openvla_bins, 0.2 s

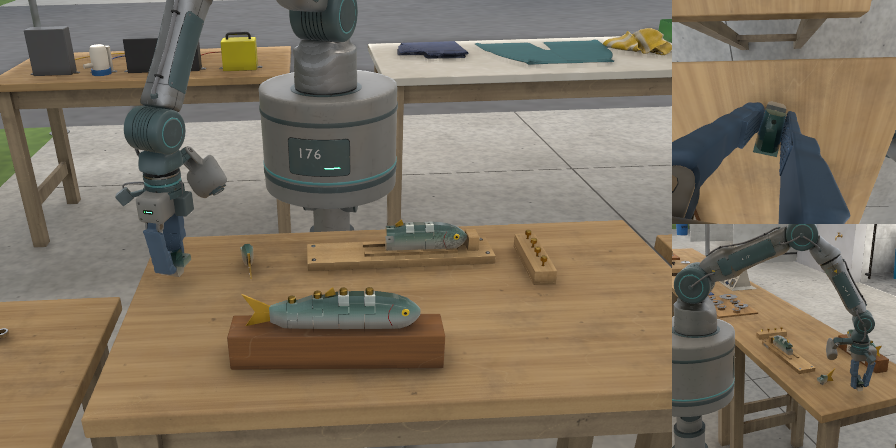R -294 66 1213, 3 90 44, 26 -43 86, 26. Base. Camera 631, -2 -90 -44

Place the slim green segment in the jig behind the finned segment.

129 125 127 128 128 128 58 128 128 128
